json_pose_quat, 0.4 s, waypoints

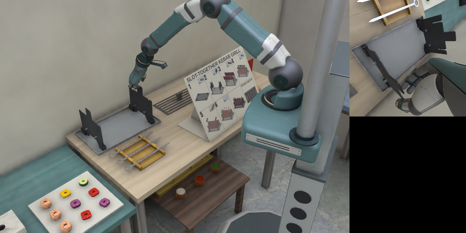R 710 -49 191, 32 -61 -73, 36 79 -50, 20, tips 15 29 124, 21 64 125, 4 65 125. Base. Camera -146 1130 1042, 40 -70 -59, -88 -48 -2
{"arm": {"position": [0.710, -0.049, 0.191], "rotation": [0.213, 0.127, 0.921, -0.301], "gripper": 0.020, "thumb": [0.015, 0.029, 0.124], "index": [0.021, 0.064, 0.125], "middle": [0.004, 0.065, 0.125]}, "base": [0.000, 0.000, 0.000]}

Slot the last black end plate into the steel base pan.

{"arm": {"position": [0.707, -0.057, 0.204], "rotation": [0.208, 0.140, 0.921, -0.298], "index": [0.021, 0.064, 0.126], "middle": [0.005, 0.065, 0.125]}, "base": [0.000, 0.000, -0.001]}
